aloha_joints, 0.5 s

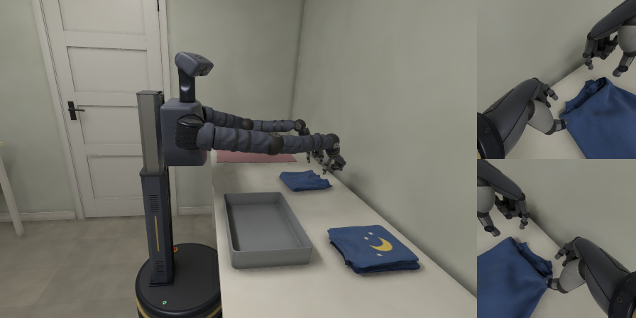R joints 82 1 -76 23 90 -53 -2, 762 -27 98, -12 21 -97, 92 38 -3, 28, tips 15 17 125, 15 76 125, 7 44 74, -10 40 66, -22 39 60. L joints 71 19 -59 53 61 -61 22, 745 119 97, -7 -23 -97, -99 16 3, 28, tips 15 -17 124, 15 -77 125, 6 -43 74, -10 -40 66, -22 -39 60. Torso joints 643. Base. Camera 135 -1159 592, 12 93 -35, 99 -12 4
[1.247, 0.336, -1.023, 0.925, 1.070, -1.061, 0.386, 0.29, 0.015, -0.017, 0.124, 0.015, -0.077, 0.125, 0.006, -0.043, 0.074, -0.010, -0.040, 0.066, -0.022, -0.039, 0.060, 1.435, 0.023, -1.328, 0.395, 1.566, -0.929, -0.042, 0.30, 0.015, 0.017, 0.125, 0.015, 0.076, 0.125, 0.007, 0.044, 0.074, -0.010, 0.040, 0.066, -0.022, 0.039, 0.060, 0.643, 0.000, 0.000, 0.000]

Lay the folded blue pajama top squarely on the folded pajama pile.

[1.252, 0.349, -1.020, 0.959, 1.067, -1.083, 0.405, 0.29, 0.015, -0.017, 0.124, 0.015, -0.077, 0.125, 0.006, -0.043, 0.074, -0.010, -0.040, 0.066, -0.021, -0.039, 0.060, 1.440, 0.066, -1.338, 0.487, 1.547, -0.940, 0.020, 0.29, 0.015, 0.017, 0.124, 0.015, 0.077, 0.125, 0.007, 0.043, 0.074, -0.010, 0.040, 0.065, -0.021, 0.039, 0.060, 0.643, 0.000, 0.000, 0.000]
